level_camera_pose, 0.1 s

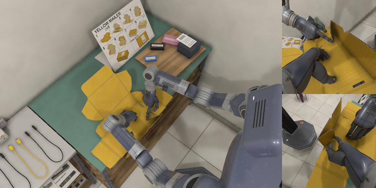R 93 1222 689, 47 87 14, -56 41 -72, 0, tips 39 83 86, 28 147 92, 5 40 64, -10 38 59, -21 38 54. L -67 1242 575, -6 100 6, -65 1 -76, 71, tips 14 -3 124, 20 -89 125, 4 -89 125, -13 -90 122, -27 -91 108. Base. Camera 2039, 0 85 53, 100 0 0
R523805422547587514444541428000t500500500i500500500m500500500r500500500l500500500 L483811394494600506435501424071t500500500i500500500m500500500r500500500l500500500 B500500500

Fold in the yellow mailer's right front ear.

R524806423548587514445542428000i509486514 L484814393494600505434500424068t502497501i501501501r500499500
